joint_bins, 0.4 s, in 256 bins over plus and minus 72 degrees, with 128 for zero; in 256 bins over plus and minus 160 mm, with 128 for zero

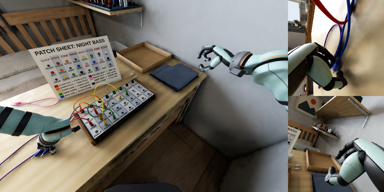R joints 35 70 -1 122 76 -54 62, 545 -239 1097, 44 52 -73, 84 6 55, 13, tips 14 22 91, 14 57 91, 5 37 62. L joints 104 73 -134 126 -146 104 -78, 323 409 803, -45 20 -87, -41 -91 0, 12, tips 15 -22 90, 14 -57 91, 6 -36 62. Torso joints 201. Base. Head -3 38. Camera 172 -4 1320, 67 -4 -74, -5 -100 1

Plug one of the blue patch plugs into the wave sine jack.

128 128 128 128 128 128 128 41 128 128 128 128 128 128 128 128 128 127 127 128 128 128 128 129 39 128 128 128 129 128 129 128 128 128 128 128 128 128 128 128
